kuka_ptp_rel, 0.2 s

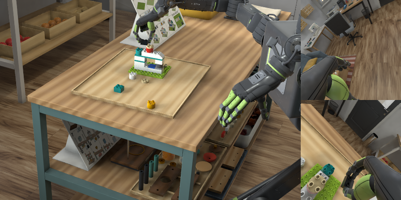R joints 116 92 -110 89 -105 62 -156, 439 -599 127, -1 1 -100, 92 -40 -1, 26, tips 15 26 124, 24 67 125, 6 66 125, -10 42 56, -22 42 51. L joints 15 100 22 124 97 -85 37, 357 354 294, 0 0 -100, -100 0 0, 96, tips 15 12 123, 21 -106 124, 4 -106 125, -13 -107 122, -28 -104 102. Torso joints 320. Base. Camera 817 1325 912, -19 -85 -49, -98 19 4

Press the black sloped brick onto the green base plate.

R: PTP_REL {A1 -4.90, A2 -0.31, A3 -2.98, A4 0.89, A5 -4.35, A6 -5.91, A7 8.81}
R: GRIP(11.0)
